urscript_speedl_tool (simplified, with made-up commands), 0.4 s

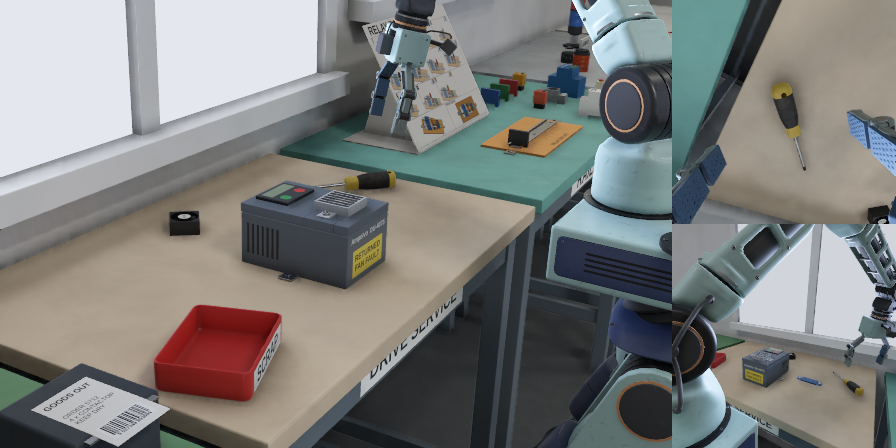R 109 464 1725, -19 98 -5, 24 -1 -97, 132. Base. Camera 593, 1 36 93, 100 -3 0

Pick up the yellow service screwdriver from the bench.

speedl(in_tool([-0.012, 0.009, 0.129, 0.00, -0.01, -0.02]), a=5)
rq_move(132)
set_base([0.000, 0.000, 0.000])
